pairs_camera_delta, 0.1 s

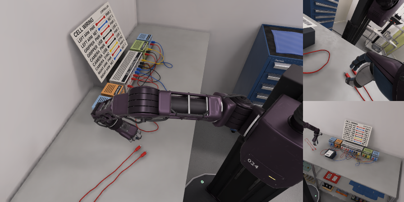R -85 154 871, 7 55 84, 94 25 -24, 28, tips 13 19 105, 20 60 106, 5 60 105, -9 34 56, -18 33 50. Base. Camera 831, 0 -68 -73

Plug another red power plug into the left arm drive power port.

position x=+2 y=+33 z=-19 rotation rx=+0.1 ry=+8.5 rz=+9.0 thumb thumb_x=+0 thumb_y=+0 thumb_z=+0 middle middle_x=+0 middle_y=+0 middle_z=+0 ring ring_x=+0 ring_y=+0 ring_z=-1 little little_x=+1 little_y=+0 little_z=+0 | base forward=+0 left=+0 turn_left=+0.0
